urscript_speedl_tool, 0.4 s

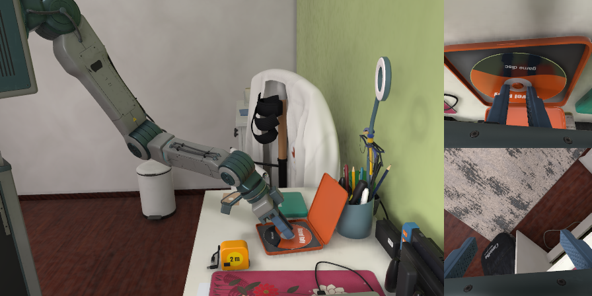R -351 324 219, 0 100 0, 74 0 67, 110. L 137 494 826, 58 81 -5, 9 0 100, 21. Camera 515, -2 31 95, 100 6 0

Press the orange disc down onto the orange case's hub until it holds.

speedl(in_tool([0.001, 0.002, -0.001, 0.00, 0.00, 0.00]), a=5) # right
rq_move(0) # right
speedl(in_tool([-0.018, 0.001, -0.024, 0.00, 0.03, -0.01]), a=5) # left
rq_move(169) # left
